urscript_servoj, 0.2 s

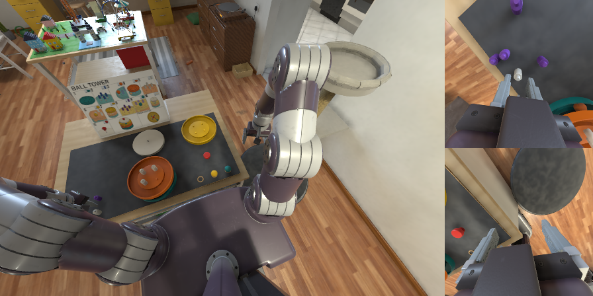R joints 24 16 26 115 0 22 0, 345 -315 922, 0 0 -100, -41 -91 0, 94. L joints 49 33 29 96 0 22 -1, 308 473 851, 0 -1 -100, 75 -66 0, 35. Torso joints 713. Base. Camera 5 -22 1572, 48 -17 -86, -34 -94 0
servoj([0.4212, 0.2793, 0.4589, 2.0146, -0.0008, 0.3886, -0.0015]) # right
rq_move(0) # right
servoj([0.8565, 0.5795, 0.5024, 1.6752, 0.0087, 0.3878, -0.0115]) # left
rq_move(161) # left
set_torso([0.713])
set_base([0.000, 0.000, 0.0000])

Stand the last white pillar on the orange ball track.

servoj([0.4205, 0.2798, 0.4587, 2.0141, -0.0013, 0.3890, -0.0005]) # right
servoj([0.8610, 0.6318, 0.5223, 1.6494, 0.0088, 0.3427, -0.0074]) # left
